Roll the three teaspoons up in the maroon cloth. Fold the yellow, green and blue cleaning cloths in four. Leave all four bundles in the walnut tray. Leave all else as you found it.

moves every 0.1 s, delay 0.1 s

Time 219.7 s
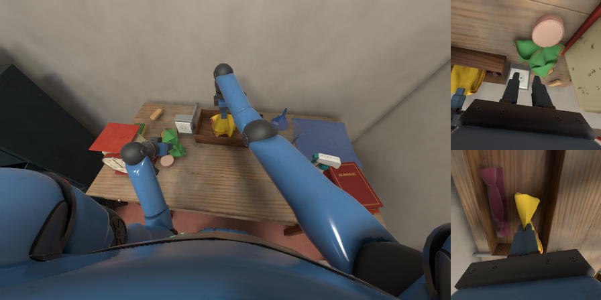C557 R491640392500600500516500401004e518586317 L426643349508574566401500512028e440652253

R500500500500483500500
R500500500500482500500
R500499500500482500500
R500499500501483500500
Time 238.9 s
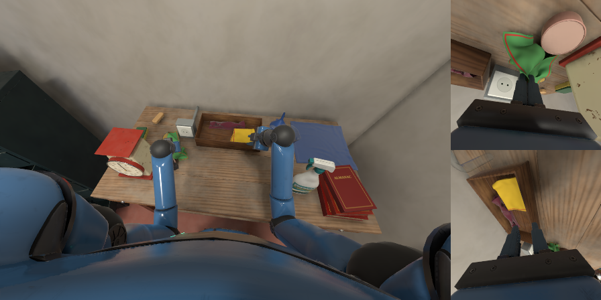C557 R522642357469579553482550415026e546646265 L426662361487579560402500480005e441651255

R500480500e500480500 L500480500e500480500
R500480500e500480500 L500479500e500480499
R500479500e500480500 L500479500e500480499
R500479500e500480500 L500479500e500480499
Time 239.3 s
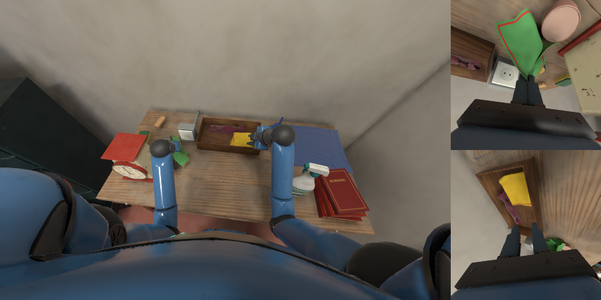C557 R522642357469579553482550415026e546648265 L426661361487579560402500480005e441652255

R500479500e500480500 L500479500e500480499
R500480500e500480499 L500480500e500480499
R500481500e500480499 L500481500e500480499
R500481499e500480499 L500480500e500480499
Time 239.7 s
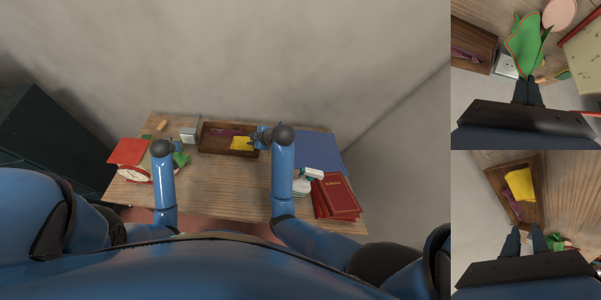C557 R522642357469579553482550415026e546646265 L426662361487579560402500480005e441651255

R500480499e500480499 L500479499e500480499
R500480500e500480499 L500480500e500480499
R500480500e500480499 L500481500e500480499
R500484500e500481497 L500484500e500480497
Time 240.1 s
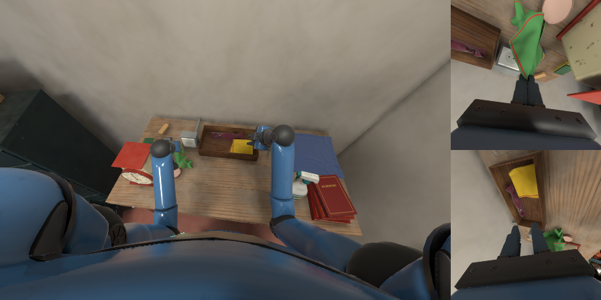C557 R522642357469579553482550415026e546647265 L426662361487579560402500480005e441651255

R500489500e500485496 L500489499e500484496
R500495500 L500494499
hold
L501500500
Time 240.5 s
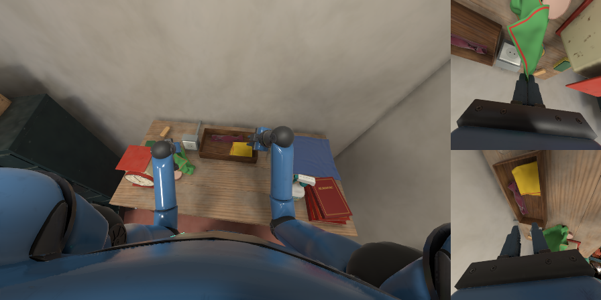C557 R522644357469579553482550415026e546648264 L426663361487579560402498481005e441653254

L499499501500500499500
hold
hold
hold
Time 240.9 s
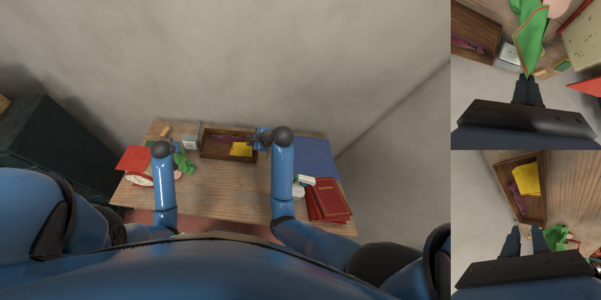C557 R522644357469579553482550415026e546648264 L426663361488579561402500480005e441652254

hold
hold
hold
hold
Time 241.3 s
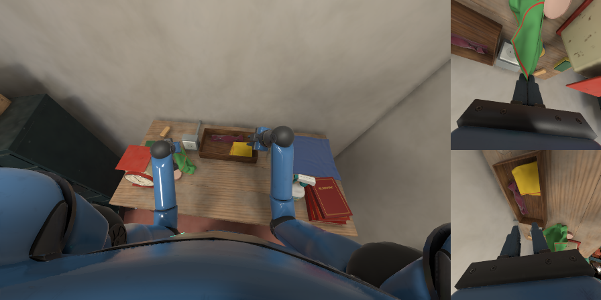C557 R522644357469579553482550415026e546648264 L426663361488579561402500480005e441652254

hold
hold
R500499499
hold
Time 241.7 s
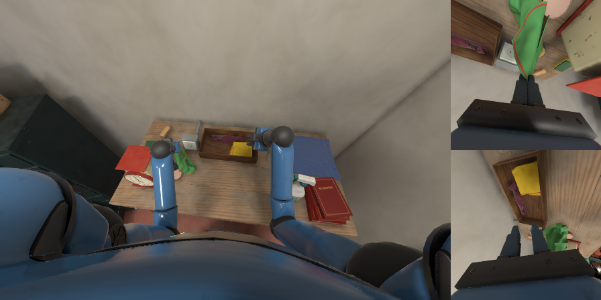C557 R522644357469579553482550415026e546648264 L426663361488579561402500480005e441652254

hold
hold
hold
hold
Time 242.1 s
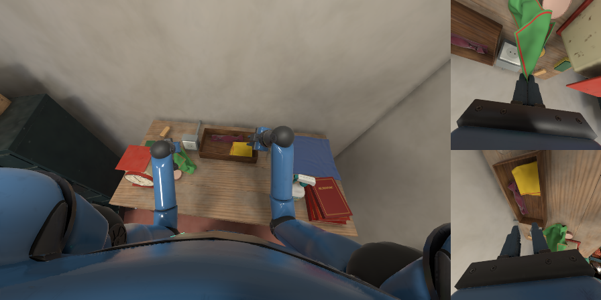C557 R522644357469579553482550415026e546648264 L426663361488579561402500480005e441652254

hold
hold
hold
hold
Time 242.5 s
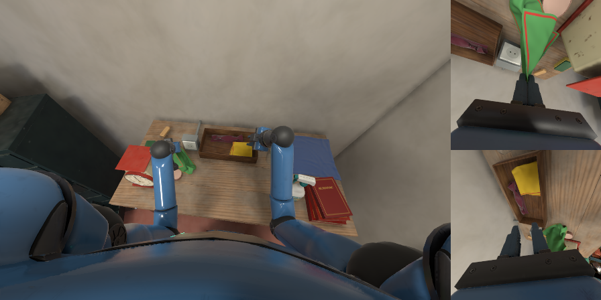C557 R522644357469579553482550415026e546648264 L426663361488579561402500480005e441652254

hold
hold
hold
hold
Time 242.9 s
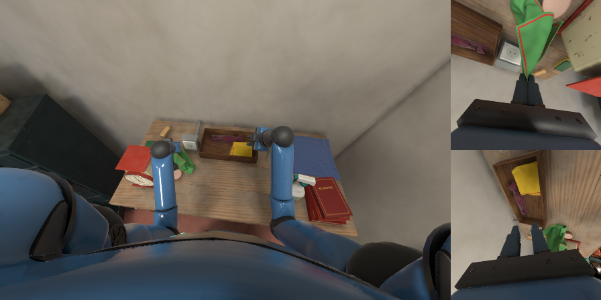C557 R522644357469579553482550415026e546648264 L426663361488579561402500480005e441652254

hold
hold
hold
hold
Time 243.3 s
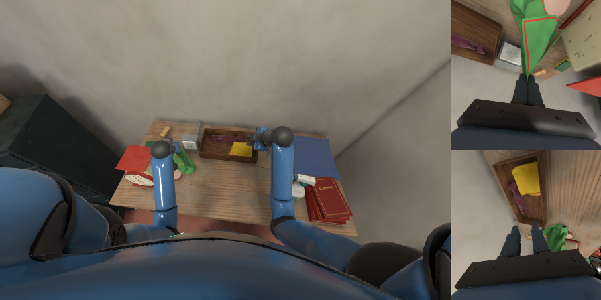C557 R522644357469579553482550415026e546648264 L426663361488579561402500480005e441652254

hold
hold
hold
hold
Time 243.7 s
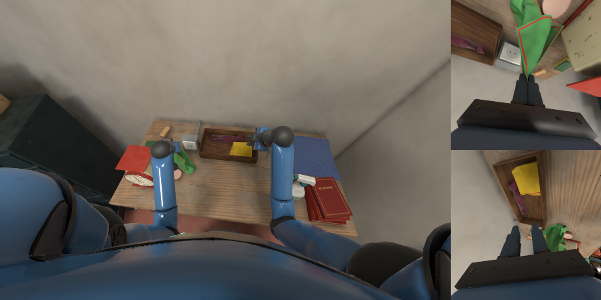C557 R522644357469579553482550415026e546648264 L426663361488579561402500480005e441652254

hold
hold
hold
hold
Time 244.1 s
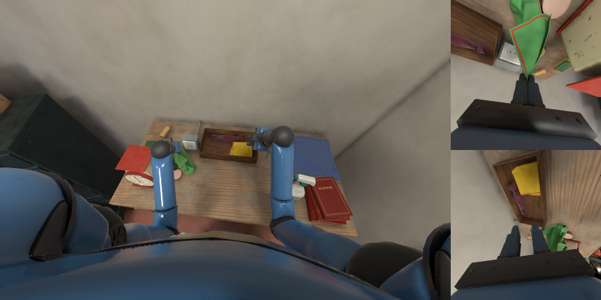C557 R522644357469579553482550415026e546648264 L426663361488579561402500480005e441652254

hold
hold
hold
hold
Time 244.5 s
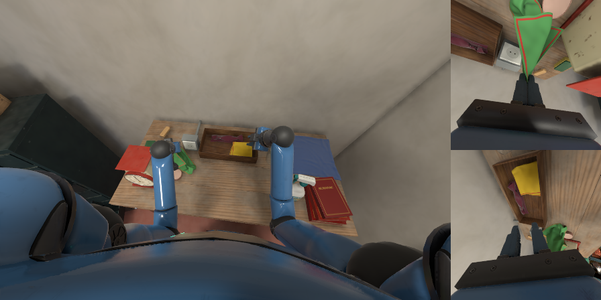C557 R522644357469579553482550415026e546648264 L426663361488579561402500480005e441652254

hold
hold
hold
hold
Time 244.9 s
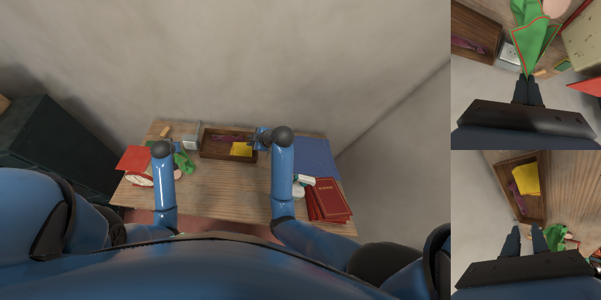C557 R522644357469579553482550415026e546648264 L426663361488579561402500480005e441652254

hold
hold
hold
hold
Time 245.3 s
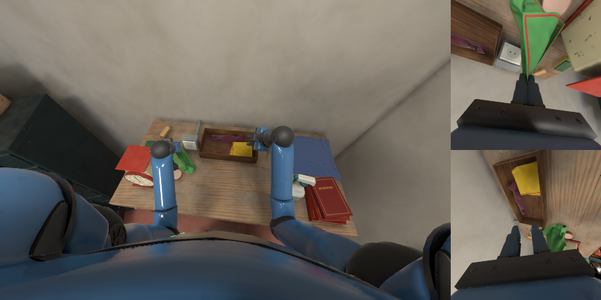C557 R522644357469579553482550415026e546648264 L426663361488579561402500480005e441652254

hold
hold
hold
hold
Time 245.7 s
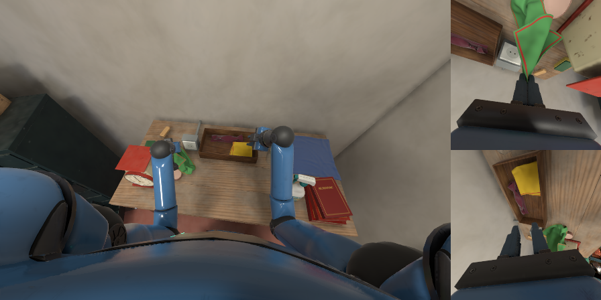C557 R522644357469579553482550415026e546648264 L426663361488579561402500480005e441652254

hold
hold
R500500498500501502518 L500495499501500500500
R500500495501503504500 L501489499501501500500
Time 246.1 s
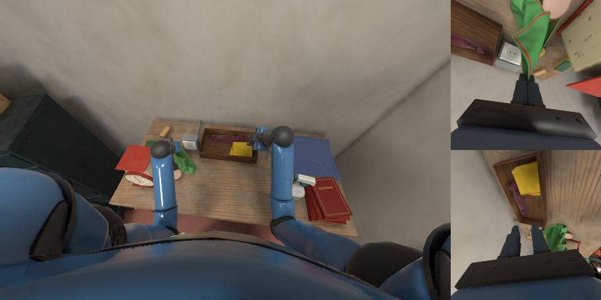C557 R522644357469579553482550415026e546648263 L426663361488579561402500480005e441652254

R501499491502506507500 L501478499503502500500
R501499488502508509500 L501470499504502501500
R500500486502509510500 L502466499503502502500
R500500486503508511500 L503467499504503502500
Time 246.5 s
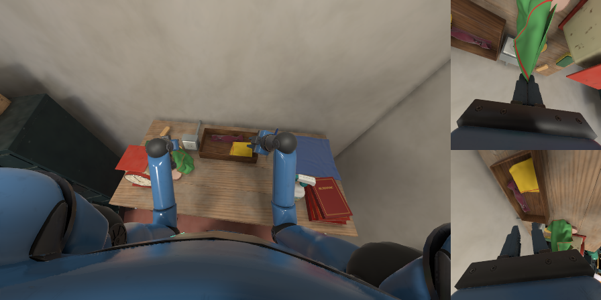C557 R523644352465574558468549419026e547651254 L426652360489576564401501483005e440652257

R500501486502508513500 L504469498504504501500
R499502485502508514500 L506471498505504500500
R498504484502507515500 L508473497504504500500
R498505484502507516500 L511475496503505500500
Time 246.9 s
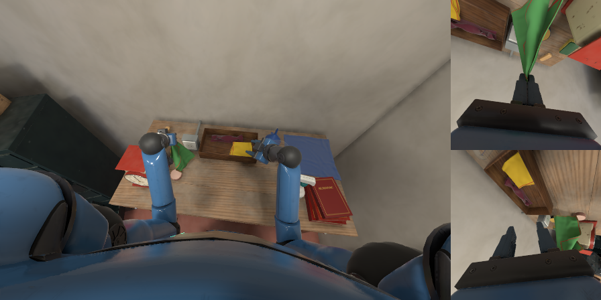C557 R522644346459564565449543426044e548653240 L429639359492571570401500488005e440652261

R497505484503506516500 L515478496503505500500
R496506484503504515500 L518483495503505500500
R496508485503503514500 L523489493502505500500
R495508486503502514500 L528494492501505501500
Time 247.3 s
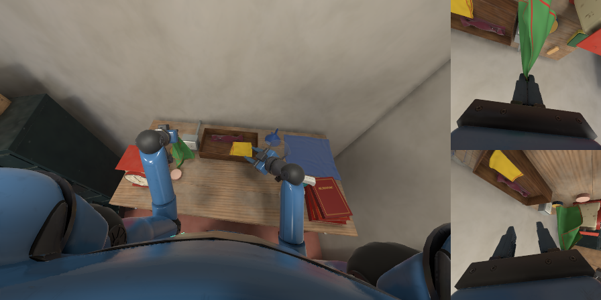C557 R521647339451550571434531432044e548652223 L436630357497568573400500496005e441651263

R495509485503501514500 L532497490500505500500
R495509485504500514500 L533498490500505500500
R494509486504499513500 L533498491500505500500
R493509486502497513500 L532499491500505500500
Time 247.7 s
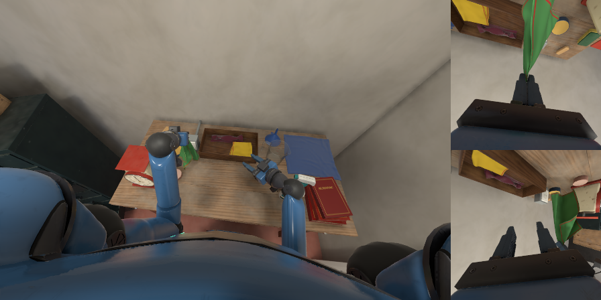C557 R518651332442535574428520434044e547649211 L450629353502568573400499504005e443652261

R492509487502494513500 L532499492500504500500
R490508487502492513500 L532499492500503499500
R490508487501491513500 L532500492500503499500
R491508487501491512500 L531500493500503500500
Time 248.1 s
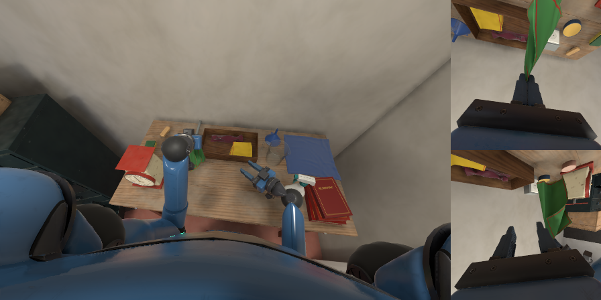C557 R515655326430521568431507428044e544648207 L464629349507568573400500509005e446652260

R493505490501494509500 L524500495500502500500
R496502494501496506500 L514500496
R498501497 L506499498500501499500
hold
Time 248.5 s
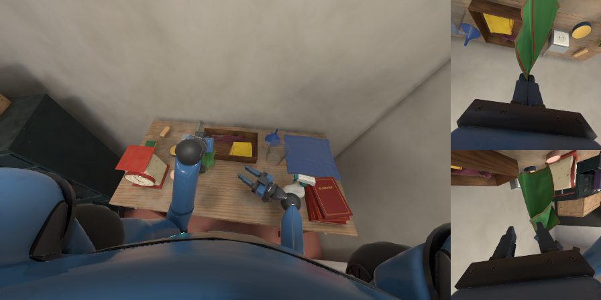C557 R512657323423511563437500422044e543648207 L473629347508568573401500511005e447652260

hold
hold
hold
hold
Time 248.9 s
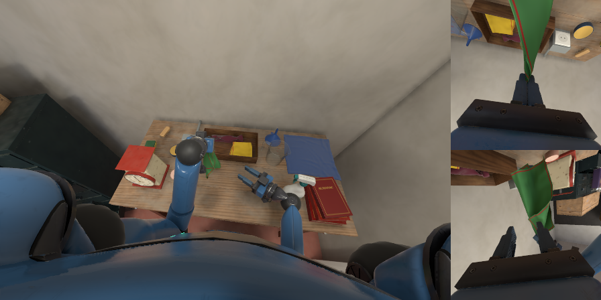C557 R512657323423511562437500422044e544648207 L473629347509568573401501512005e447652260

hold
hold
hold
hold
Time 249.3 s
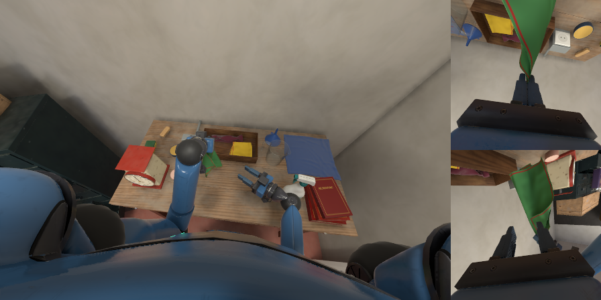C557 R512657323423511562437500422044e544648207 L473629347509568573401501512005e447652260

hold
hold
hold
hold
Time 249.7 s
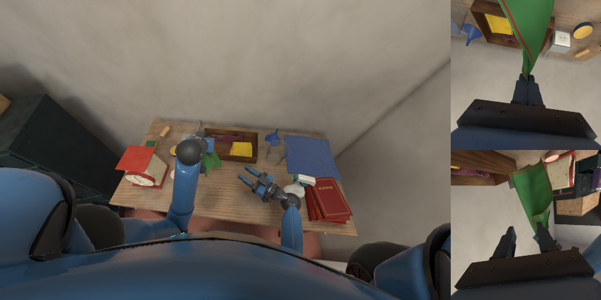C557 R512657323423511562437500422044e544648207 L473629347509568573401501512005e447652260

hold
hold
hold
L500500500
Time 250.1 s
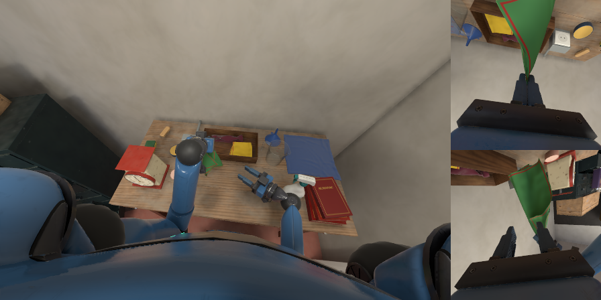C557 R512657323423511562437500422044e544648207 L473629347509568573401501512005e447652260

hold
hold
hold
hold
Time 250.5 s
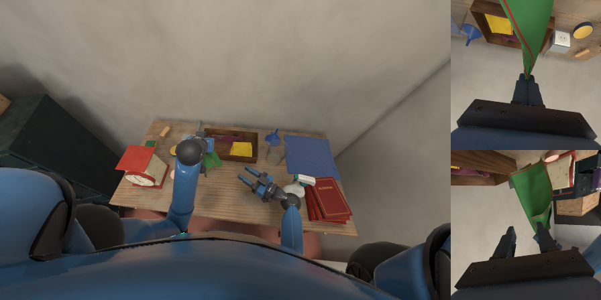C557 R512657323423511562437500422044e544648207 L473629347509568573401501512005e447652260

hold
hold
hold
hold
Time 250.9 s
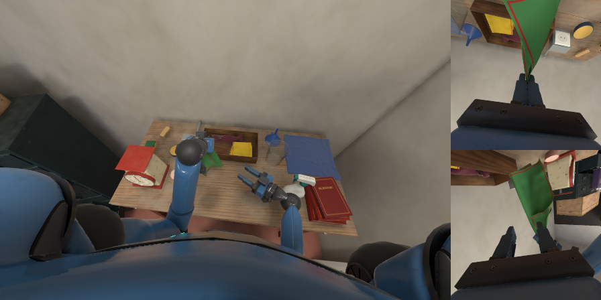C557 R512657323423511562437500422044e544648207 L473629347509568573401500512005e447652260

hold
hold
hold
hold
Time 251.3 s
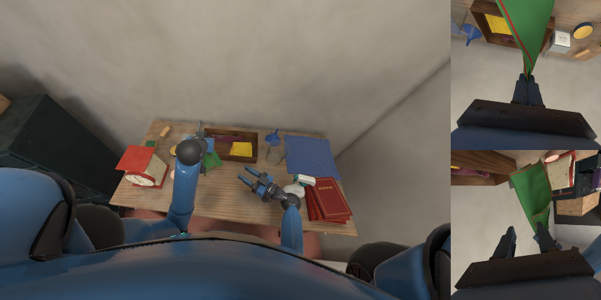C557 R512657323423511562437500422044e544648207 L473629347509568573401501512005e447652260

hold
hold
hold
hold
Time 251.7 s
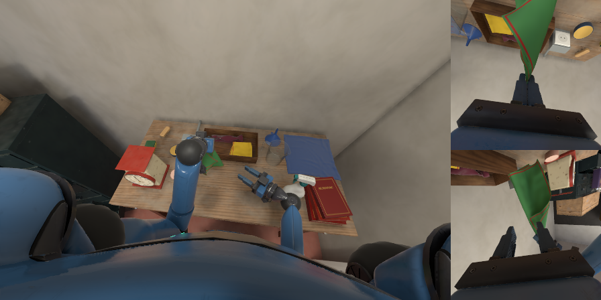C557 R512657323423511562437500422044e544648207 L473629347509568573401501512005e447652260

hold
hold
hold
hold
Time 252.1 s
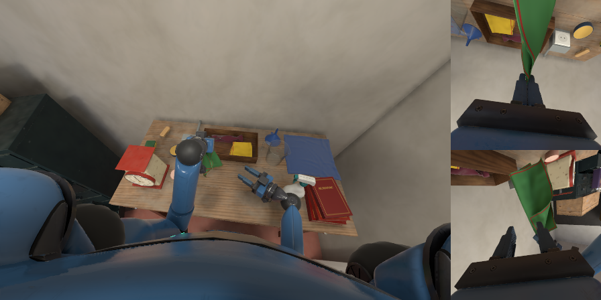C557 R512657323423511562437500422044e544648207 L473629347509568573401501512005e447652260

hold
hold
hold
hold
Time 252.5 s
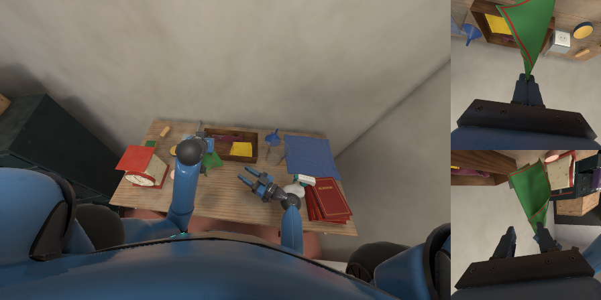C557 R512657323423511562437500422044e544648207 L473629347509568573401500512005e447652260

hold
hold
hold
hold
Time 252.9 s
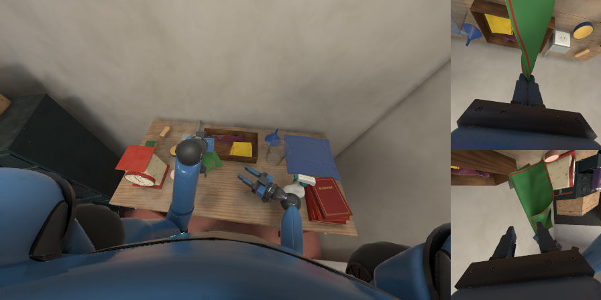C557 R512657323423511562437500422044e544648207 L473629347509568573401501512005e447652260

hold
hold
hold
hold
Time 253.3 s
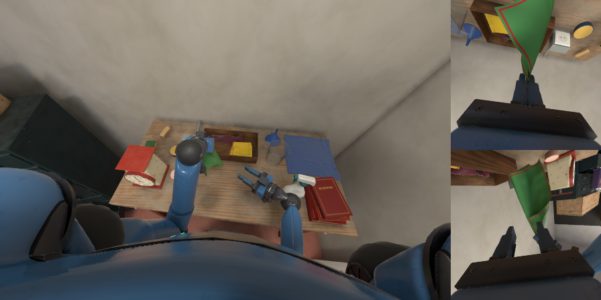C557 R512657323423511562437500422044e544648207 L473629347509568573401501512005e447652260

hold
hold
hold
hold
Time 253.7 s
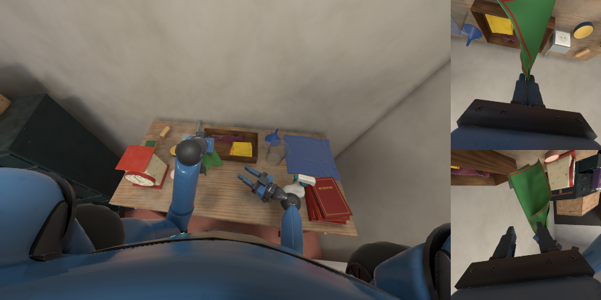C557 R512657323423511562437500422044e544648207 L473629347509568573401501512005e447652260

hold
hold
hold
hold
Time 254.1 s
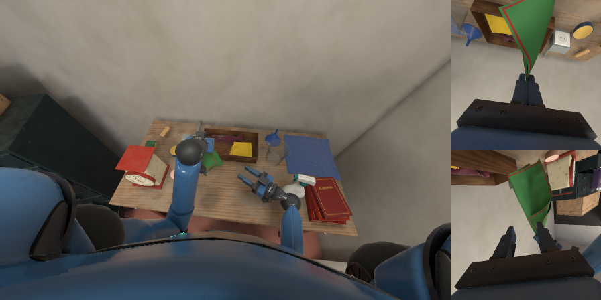C557 R512657323423511562437500422044e544648207 L473629347509568573401501512005e447652260

hold
hold
hold
hold
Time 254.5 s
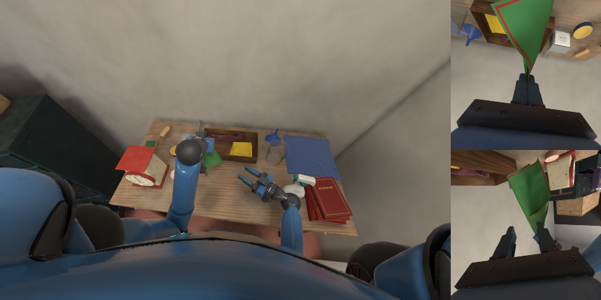C557 R512657323423511562437500422044e544648207 L473629347509568573401501512005e447652260

hold
hold
hold
hold
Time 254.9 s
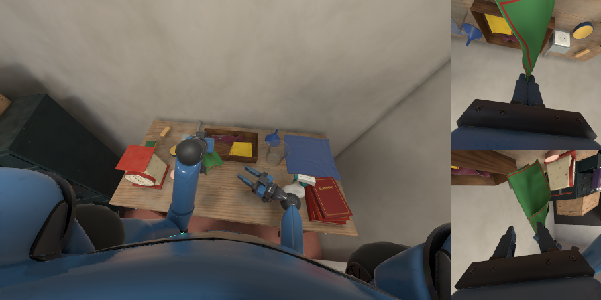C557 R512657323423511562437500422044e544648207 L473629347509568573401501512005e447652260

hold
hold
hold
hold
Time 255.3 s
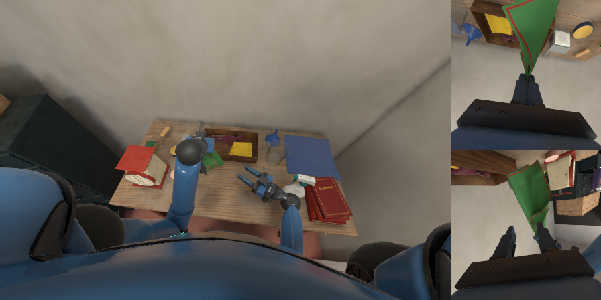C557 R512657323423511562437500422044e544648207 L473629347509568573401500512005e447652260

hold
hold
hold
hold
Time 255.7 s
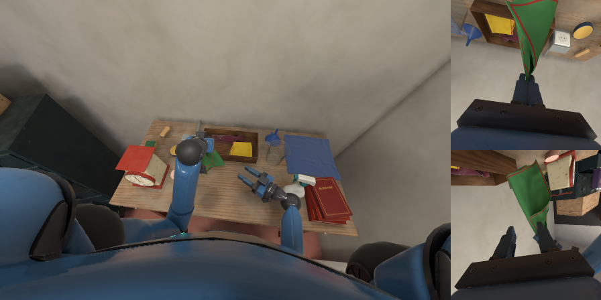C557 R512657323423511562437500422044e544648207 L473629347509568573401501512005e447652260

hold
hold
hold
hold
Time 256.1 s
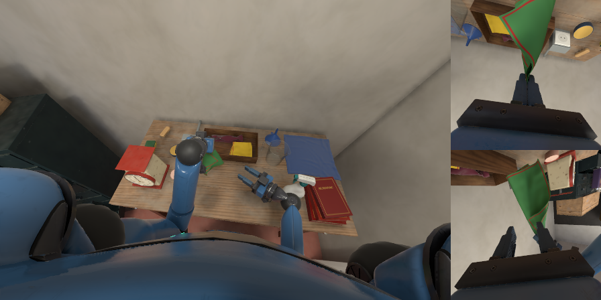C557 R512657323423511562437500422044e544648207 L473629347509568573401501512005e447652260

hold
hold
hold
hold
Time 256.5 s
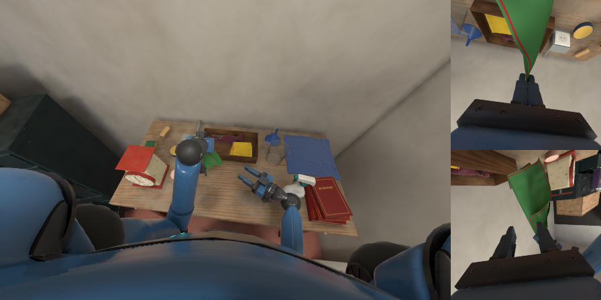C557 R512657323423511562437500422044e544648207 L473629347509568573401501512005e447652260

hold
hold
hold
hold
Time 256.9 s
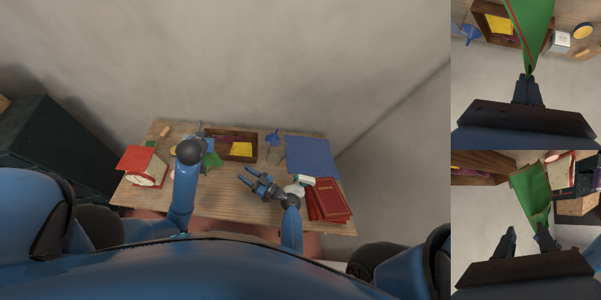C557 R512657323423511562437500422044e544648207 L473629347509568573401501512005e447652260

hold
hold
hold
hold
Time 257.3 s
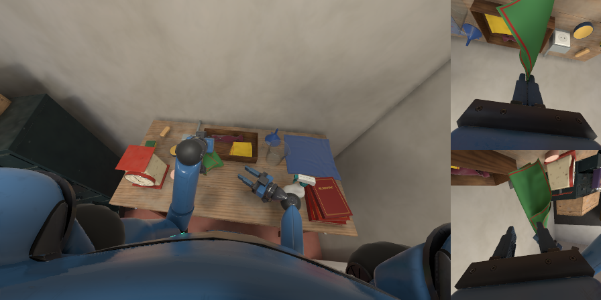C557 R512657323423511562437500422044e544648207 L473629347509568573401501512005e447652260

hold
hold
hold
hold
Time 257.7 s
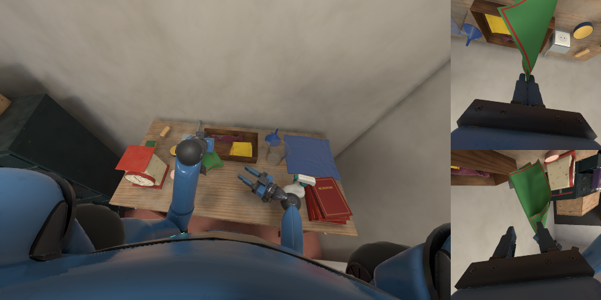C557 R512657323423511562437500422044e544648207 L473629347509568573401501512005e447652260

hold
hold
hold
hold
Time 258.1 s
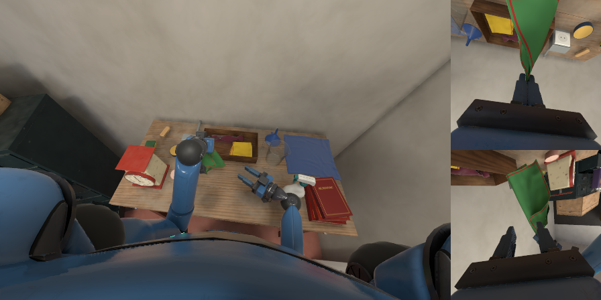C557 R512657323423511562437500422044e544648207 L473629347509568573401501512005e447652260

hold
hold
hold
hold
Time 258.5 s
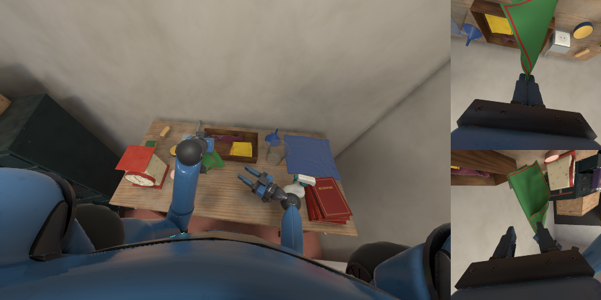C557 R512657323423511562437500422044e544648207 L473629347509568573401500512005e447652260

hold
hold
hold
hold
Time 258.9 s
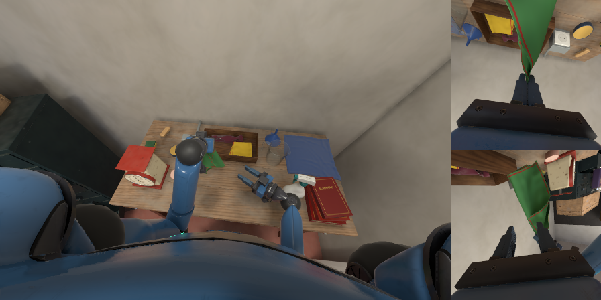C557 R512657323423511562437500422044e544648207 L473629347509568573401500512005e447652260

hold
hold
hold
hold
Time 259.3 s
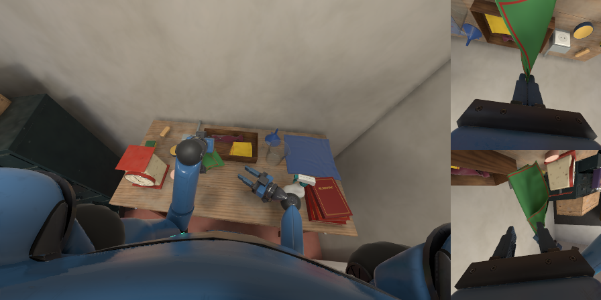C557 R512657323423511562437500422044e544648207 L473629347509568573401501512005e447652260

hold
hold
hold
hold
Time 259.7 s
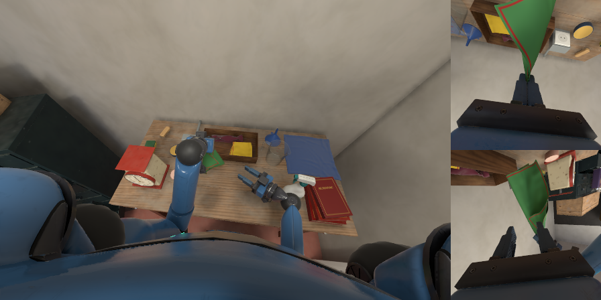C557 R512657323423511562437500422044e544648207 L473629347509568573401500512005e447652260

hold
hold
hold
hold
